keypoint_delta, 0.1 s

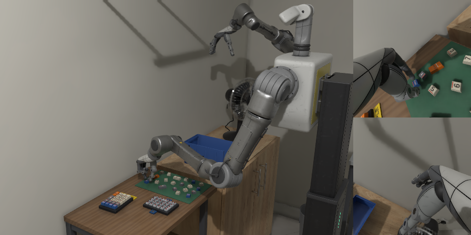R 237 265 1992, 0 100 0, -80 0 60, 104, tips 9 -10 133, 25 112 135, 7 113 135, -11 113 131. L -132 815 1639, 0 100 0, 73 0 -68, 11, tips 15 -32 134, 17 -69 135, 6 -47 80, -11 -44 71. Base. Camera 1647, 0 30 95, 100 -1 0

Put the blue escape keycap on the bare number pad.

R499500500500501501500501501t500500500i500500500m500500500r500500500 L494511501504500496497500502t501500500i499499500m500500500r500500500 B500500500
